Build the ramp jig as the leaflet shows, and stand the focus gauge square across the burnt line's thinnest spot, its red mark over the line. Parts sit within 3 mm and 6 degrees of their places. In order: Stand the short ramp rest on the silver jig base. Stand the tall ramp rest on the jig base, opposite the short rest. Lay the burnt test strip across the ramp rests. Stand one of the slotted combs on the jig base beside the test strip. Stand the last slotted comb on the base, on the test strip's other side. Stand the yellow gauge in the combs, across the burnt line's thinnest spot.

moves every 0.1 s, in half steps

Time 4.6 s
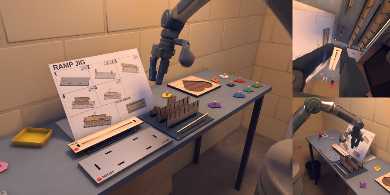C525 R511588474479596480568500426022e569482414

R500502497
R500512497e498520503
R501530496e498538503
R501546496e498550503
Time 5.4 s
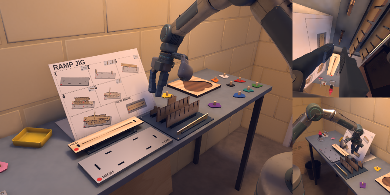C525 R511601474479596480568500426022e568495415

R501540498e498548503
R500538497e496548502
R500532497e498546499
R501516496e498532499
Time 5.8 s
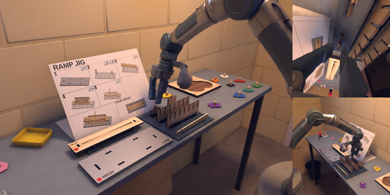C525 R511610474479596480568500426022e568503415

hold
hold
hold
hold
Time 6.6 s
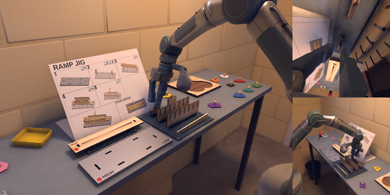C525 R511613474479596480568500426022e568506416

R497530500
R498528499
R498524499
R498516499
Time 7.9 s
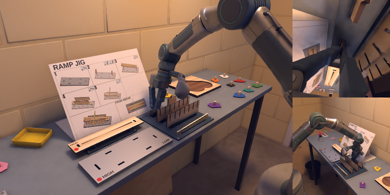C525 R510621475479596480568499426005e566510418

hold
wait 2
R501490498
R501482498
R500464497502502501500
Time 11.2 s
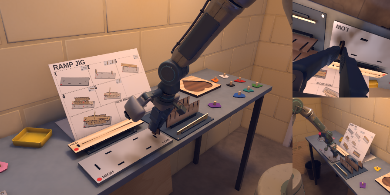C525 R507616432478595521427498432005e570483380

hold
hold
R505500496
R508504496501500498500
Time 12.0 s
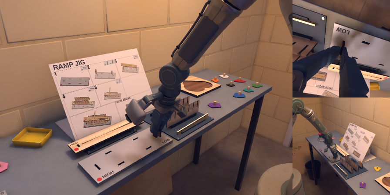C525 R508619432479596521427499432005e569484381

R501510498
R503510500
R503510500
R503508500
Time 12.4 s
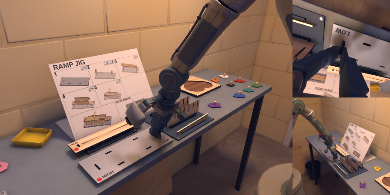C525 R507621432479595521427499432005e567485382

hold
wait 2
R503498500500500500514
hold
hold
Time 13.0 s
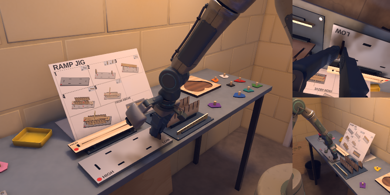C525 R507622432479595521427499432006e567485382

hold
hold
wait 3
R501492498
R500482497
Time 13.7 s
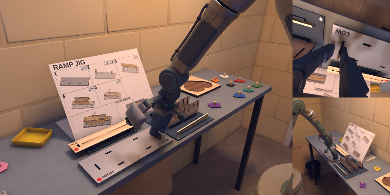C525 R507621432479595521427499432020e567485382

R498466496
R498450496
R504436508498492499500
R511432525500482497500
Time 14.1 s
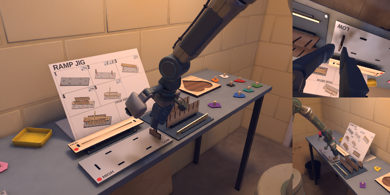C525 R507613432479596521428499430020e572482378

R521440553501464496500
R529454576503450492500
R535468590507438490500
R537480592513432489503
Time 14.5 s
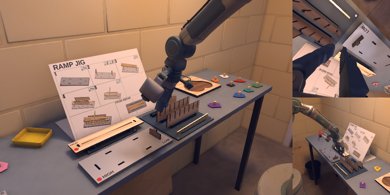C525 R513603448477596515459505409020e577481382

R538486587515430489500
R537490584514430488500
R536494583510428490500
R536498583503428492500
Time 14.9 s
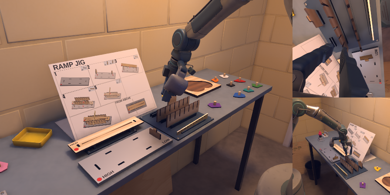C525 R520601466477597511509513401023e579485392

R534498582495430496500
R533498576487434501500
R531500570482440504500
R530500564480448507500
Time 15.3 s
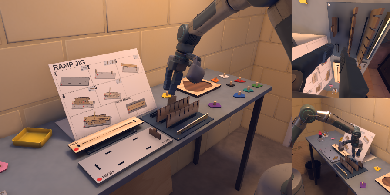C525 R527601481476597490551504414023e579495409

R526502559484458508500
R522506551487468508500
R517512537494480505500
R511518525498492503500
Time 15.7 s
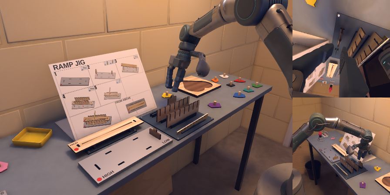C525 R531603492475594477568500426023e579508423

R506516512499498502500
R503512502
R500508497
hold
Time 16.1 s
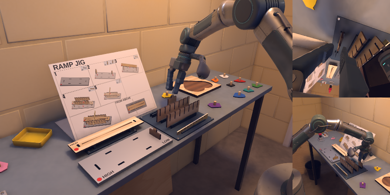C525 R531606493474594476568500427023e579511425

hold
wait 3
R501496496
R499496494
hold
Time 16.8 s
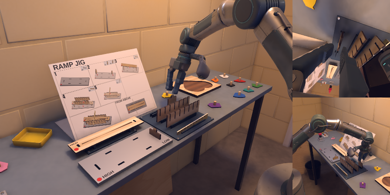C525 R531606492474594476568500426023e579511425

hold
hold
R498502499501500498500
R497512500
R496530502
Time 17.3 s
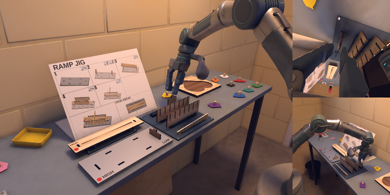C525 R531607493475594477568500426023e579511426

R497544500
R498542499
R498530499
R500516500
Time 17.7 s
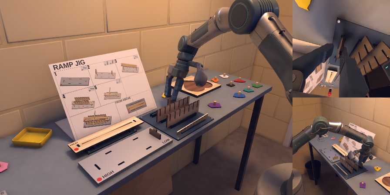C525 R530615493475594476568499426023e578515428

R500510500
hold
R500500497
R500498497502500501477
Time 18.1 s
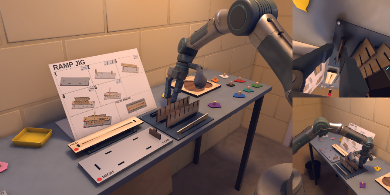C525 R530617494475594477568500426023e577516429

hold
hold
hold
hold
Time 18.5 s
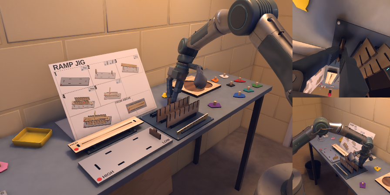C525 R530617494475594477568500426005e577516429

hold
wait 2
R500488497
R500478497
R499462494
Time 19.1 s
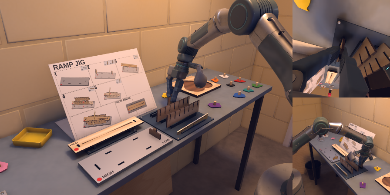C525 R530616494475594477568500427005e578515428

R495450489501502498500
R483442473505508496500
R468440452511516495500
R452450427518526496500
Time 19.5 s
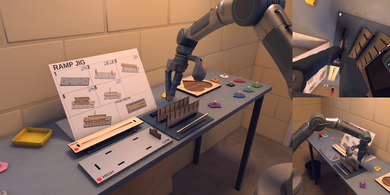C525 R527606489475595482563502423005e577506420

R442460413524534495500
R437472404526540495500
R433478401527544497500
R432484400520548503500
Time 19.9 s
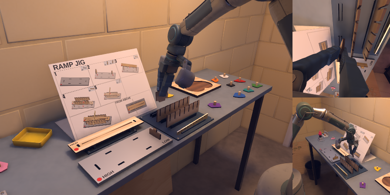C525 R514600471476597506540515410005e575490399

R433488399514550508500
R431492397505550511500
R431494395498550513500
R431496395488550516500
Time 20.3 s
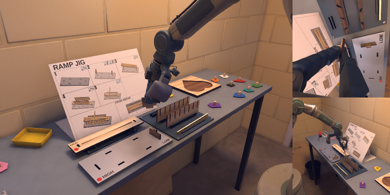C525 R500598450475595520506522403005e573483383

R432498393483550517500
R432500393479550515500
R432502393478548513500
R433504391478548509500
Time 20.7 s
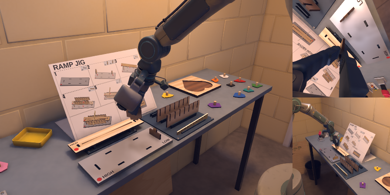C525 R486599429473594518470510405005e569482375

R433506391481548509500
R434508394488546506500
R434512397494542505500
R440516406499538504500
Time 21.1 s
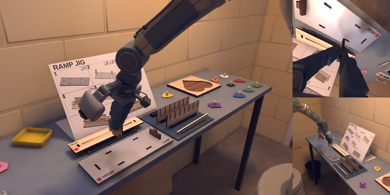C525 R474600410474595518444500417005e561484368

R446520415502532504500
R455524430502524504500
R467530444502516504500
R480534463500510503500
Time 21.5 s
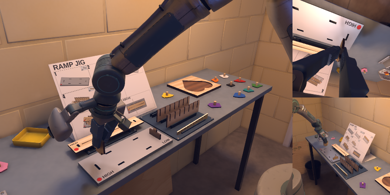C525 R463605393477594524428500430005e552488361

R491534478
R496526492
R501518498
hold
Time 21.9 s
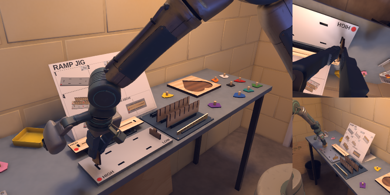C525 R460612389477594525426500432005e548491360

R504500501
hold
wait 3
R505498504
hold
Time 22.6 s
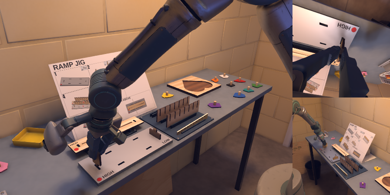C525 R461613389476594525426500432005e548491361

hold
hold
R504500498
R507504498502498501500
R507508498
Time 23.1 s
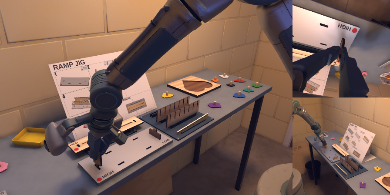C525 R461613389476594525426500432005e548491361

R504508498
R503510500
R504512501
R504512501
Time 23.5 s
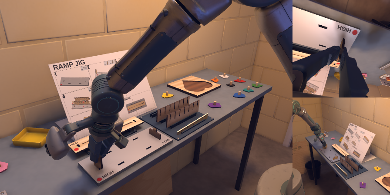C525 R461616389476594525427500432005e547492361

R503510500
R503510500
R503506500
hold
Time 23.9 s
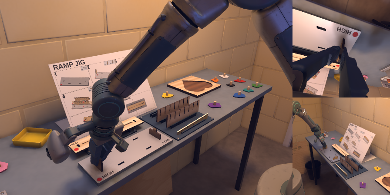C525 R461618389476594525427500432005e545493361

hold
R504500501500500500514
hold
R502498501
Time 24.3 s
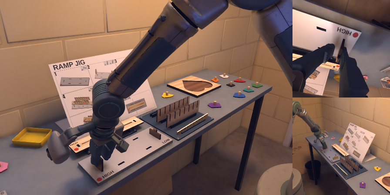C525 R462619389476594525427500432020e545493361

R502496501
hold
hold
hold
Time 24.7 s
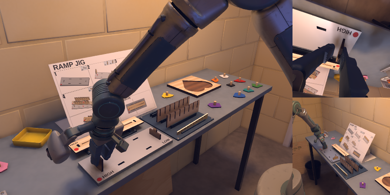C525 R462619389476594525427500432020e545493361

R501490498
R500480497
R498462496
R500448497
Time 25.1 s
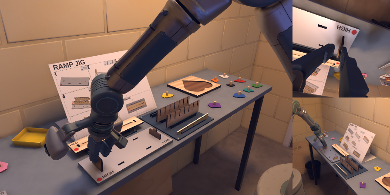C525 R461614389476594525427500432020e547492360

R500432503500492497500
R503424512498480496512
R508436533496460492500
R515456553495440489525
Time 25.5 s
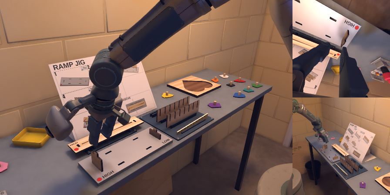C525 R462601393476595519442502419038e554487361

R519480566497428488500
R520496567500422490512
R520506564500420493500
R518510563501418496513
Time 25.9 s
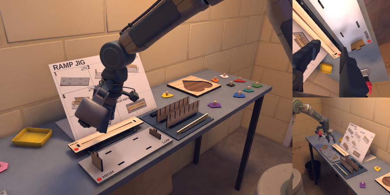C525 R465601405475597507485503401057e556488370

R518514560500420497500
R519516559498422499506
R519518556497428500500
R518518553494436501500
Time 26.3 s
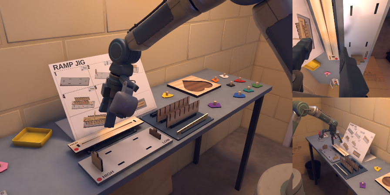C525 R468604417476597492538502408075e554492381

R516522546495446504500
R513526539494456505500
R510532527496472505500
R507532515499484502500
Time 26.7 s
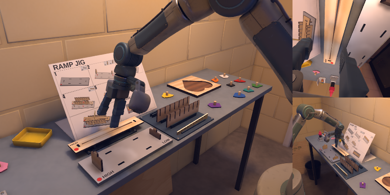C525 R470610425478596481565500424075e551499390

R504526505
R502516501
R503508500
hold
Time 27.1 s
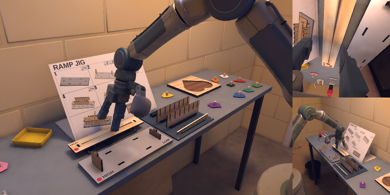C525 R470614426479596480567500426075e549501392

hold
hold
R500506497499498502500
R498514496
R498522499
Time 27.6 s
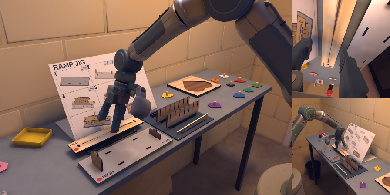C525 R470616426478595480568500427075e549502393

R500524500
R500526500
R500524500
R499516502
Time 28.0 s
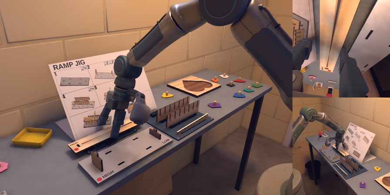C525 R470621426478595479568500427075e547504394

R499510502
R502504501
hold
hold
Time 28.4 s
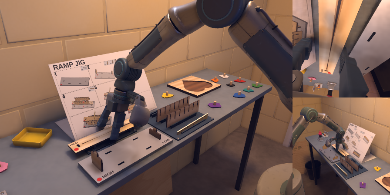C525 R469623426478595480568500427075e546505395

R501496498500500500460
R501496498500500500460
R501498498500500500460
hold
R503498500500500500460
